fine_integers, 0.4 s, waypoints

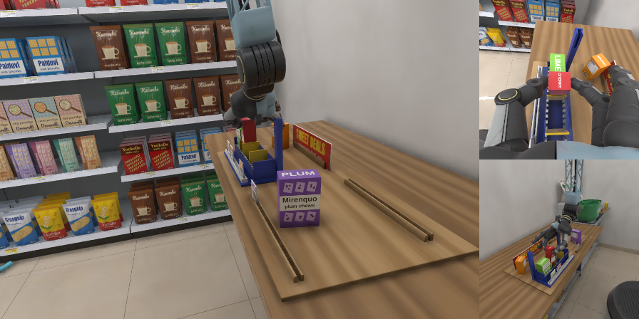R 704 260 944, 31 75 -59, 94 -34 7, 35, tips 0 -31 176, 30 98 175, 0 28 178, -30 95 176. Camera 302 -426 1126, 44 83 -36, 87 -49 -7
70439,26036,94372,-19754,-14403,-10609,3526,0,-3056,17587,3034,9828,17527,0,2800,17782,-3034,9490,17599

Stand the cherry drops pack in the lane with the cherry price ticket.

70254,27355,92492,-20643,-15817,-10324,2070,0,-2581,17467,3034,9861,17518,0,1975,17573,-3034,9478,17602
